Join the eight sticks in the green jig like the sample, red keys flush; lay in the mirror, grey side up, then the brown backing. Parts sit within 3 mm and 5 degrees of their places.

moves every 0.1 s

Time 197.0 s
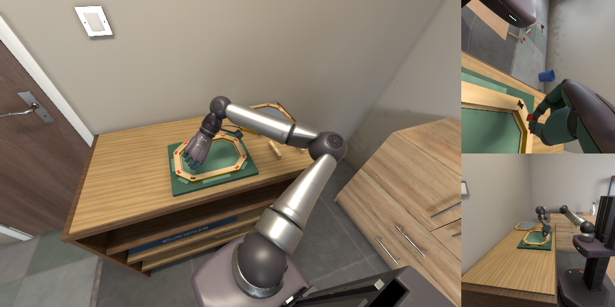C547 R464626350451587508485500401000t515538624i516556625m507545563r490542556l478542551e570589338

R498512480500493501500
R500511492500497501500
hold
hold
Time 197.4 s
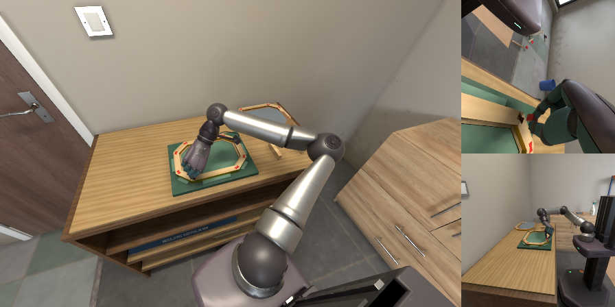C547 R463629345450586505491500400000t515538624i516556625m507545563r490542556l478542551e570591339

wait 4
R500500499
hold
hold
R501501499498502497500
R502503500495504494500
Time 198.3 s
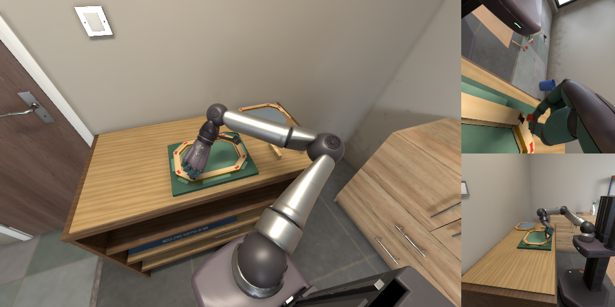C547 R463630345450587504491500400000t515538624i516556625m507545563r490542556l478542551e570591339

R503504501494506492500
R503504502494506492500
R502504501496504495500
R501505499
